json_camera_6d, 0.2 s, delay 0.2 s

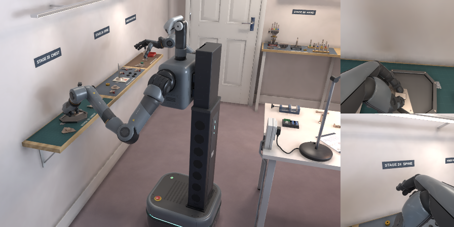R -202 -429 2153, -73 67 8, -55 -67 50, 96, tips 17 -13 122, 29 106 124, 6 107 125, -18 107 121. L -556 -8 1822, 17 43 88, 97 -23 -7, 0, tips 16 -36 123, 24 -58 125, 6 -45 64, -14 -43 56. Base. Camera 887, 1 -89 -46
{"right": {"position": [-0.202, -0.429, 2.153], "rotation": [-0.395, -0.322, -0.861, -0.552, -0.666, 0.502], "gripper": 0.096, "thumb": [0.017, -0.013, 0.122], "index": [0.029, 0.106, 0.124], "middle": [0.006, 0.107, 0.125], "ring": [-0.018, 0.107, 0.121]}, "left": {"position": [-0.556, -0.008, 1.822], "rotation": [-0.172, -0.871, 0.461, 0.970, -0.230, -0.073], "gripper": 0.000, "thumb": [0.016, -0.036, 0.123], "index": [0.024, -0.058, 0.125], "middle": [0.006, -0.045, 0.064], "ring": [-0.014, -0.043, 0.056]}, "base": [0.000, 0.000, 0.000]}

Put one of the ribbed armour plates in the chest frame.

{"right": {"position": [-0.202, -0.429, 2.152], "rotation": [-0.394, -0.322, -0.861, -0.552, -0.666, 0.502], "gripper": 0.096, "thumb": [0.017, -0.013, 0.122], "index": [0.029, 0.106, 0.124], "middle": [0.006, 0.107, 0.125], "ring": [-0.018, 0.107, 0.121]}, "left": {"position": [-0.552, 0.007, 1.838], "rotation": [-0.137, -0.874, 0.467, 0.971, -0.211, -0.111], "gripper": 0.001, "thumb": [0.019, -0.049, 0.119], "index": [0.023, -0.045, 0.119], "middle": [0.006, -0.045, 0.064], "ring": [-0.013, -0.043, 0.056]}, "base": [0.000, 0.000, 0.000]}
